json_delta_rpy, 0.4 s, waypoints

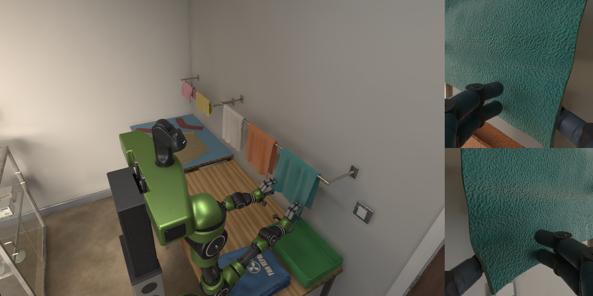R 685 -96 357, 82 16 55, -55 0 83, 34, tips 0 -26 145, 12 25 147, -12 25 147. L 683 108 365, 82 -15 55, 55 0 -83, 33, tips 0 26 145, 12 -25 146, -12 -25 146. Base. Camera -163 -762 1349, 41 73 -54, 88 -48 3

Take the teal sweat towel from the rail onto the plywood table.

{"right": {"position": {"x": -1.5, "y": -0.2, "z": -0.2}, "rotation": {"roll": -0.1, "pitch": 0.4, "yaw": 0.0}, "thumb": {"thumb_x": 0.0, "thumb_y": -0.2, "thumb_z": 0.1}, "index": {"index_x": 0.0, "index_y": 0.3, "index_z": 0.1}, "middle": {"middle_x": 0.0, "middle_y": -0.5, "middle_z": 0.4}}, "left": {"position": {"x": -1.3, "y": -0.4, "z": 0.1}, "rotation": {"roll": -0.1, "pitch": 0.3, "yaw": 0.0}, "thumb": {"thumb_x": 0.0, "thumb_y": 0.3, "thumb_z": 0.1}, "index": {"index_x": 0.0, "index_y": -0.4, "index_z": 0.1}, "middle": {"middle_x": 0.0, "middle_y": -0.4, "middle_z": 0.1}}, "base": {"forward": -0.8, "left": 0.1, "turn_left": 0.0}}
